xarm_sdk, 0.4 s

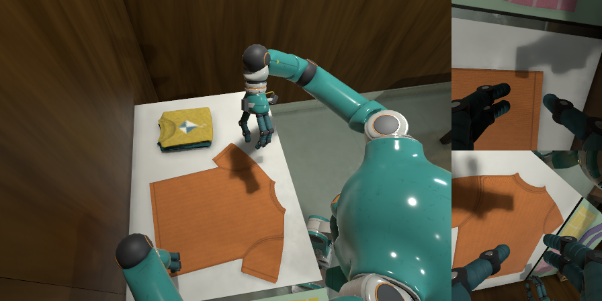R 450 -94 1000, -20 52 -83, -80 40 45, 40, tips 0 -29 145, 12 28 146, -12 28 146. L 581 316 869, -1 0 -100, 83 56 -1, 39, tips 0 28 145, 12 -28 147, -12 -28 147. Base. Camera 362 339 1660, 20 -48 -85, -94 -35 -2
right.set_servo_cartesian([450.2, -94.2, 1000.3, 151.6, 19.9, -126.7])
right.set_gripper_position(266)
right.move_thumb(0.0, -29.0, 145.2)
right.move_index(11.5, 27.6, 146.4)
right.move_middle(-11.5, 27.6, 146.4)
left.set_servo_cartesian([581.3, 316.2, 869.4, -179.6, -0.5, 124.0])
left.set_gripper_position(263)
left.move_thumb(0.0, 28.4, 145.4)
left.move_index(11.5, -27.6, 147.0)
left.move_middle(-11.5, -27.6, 147.0)
base.move(0.0, 0.0, 0.0)

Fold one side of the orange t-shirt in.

right.set_servo_cartesian([440.9, -7.8, 990.6, 155.8, 21.4, -111.5])
right.set_gripper_position(270)
right.move_thumb(0.0, -29.1, 144.9)
right.move_index(11.5, 28.0, 146.5)
right.move_middle(-11.5, 28.0, 146.5)
left.set_servo_cartesian([581.1, 316.5, 869.6, -179.6, -0.4, 124.0])
left.set_gripper_position(264)
left.move_thumb(0.0, 28.7, 145.4)
left.move_index(11.5, -27.5, 147.1)
left.move_middle(-11.5, -27.5, 147.0)
base.move(-0.1, -0.1, 0.0)
